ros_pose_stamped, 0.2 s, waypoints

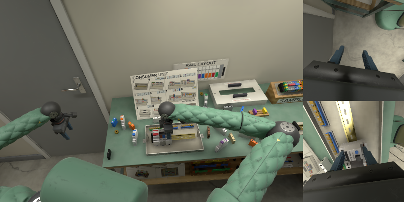R 592 -84 71, 0 0 -100, -98 -22 0, 54. L 485 478 133, 0 0 -100, -98 -22 0, 56. Camera 9 -181 992, 65 19 -73, 18 -98 -10
right_pose: {position: {x: 0.5918, y: -0.0843, z: 0.0706}, orientation: {x: -0.780, y: 0.625, z: 0.000, w: 0.000}}
right_gripper: {position: 0.0543}
left_pose: {position: {x: 0.4847, y: 0.4777, z: 0.1330}, orientation: {x: -0.781, y: 0.625, z: 0.000, w: 0.000}}
left_gripper: {position: 0.0563}

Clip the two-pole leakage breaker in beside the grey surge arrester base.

right_pose: {position: {x: 0.5917, y: -0.0838, z: 0.0732}, orientation: {x: -0.780, y: 0.626, z: 0.000, w: -0.001}}
right_gripper: {position: 0.0604}
left_pose: {position: {x: 0.4842, y: 0.4781, z: 0.1325}, orientation: {x: -0.781, y: 0.625, z: -0.001, w: 0.000}}
